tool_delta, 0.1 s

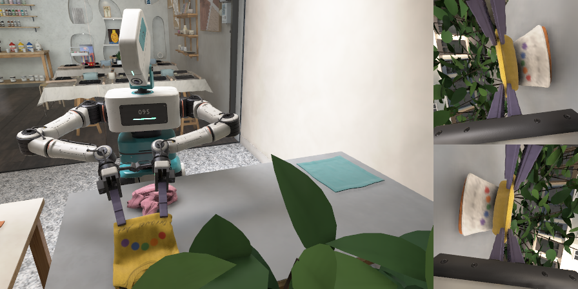R -287 554 709, 39 50 -77, 16 -86 -48, 8. L -166 555 750, 16 50 -85, -16 86 48, 7. Base. Camera 1478, 0 38 92, 100 0 0

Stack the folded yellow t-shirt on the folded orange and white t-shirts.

R500476499504500501499 L500523499495500499498 B500500500
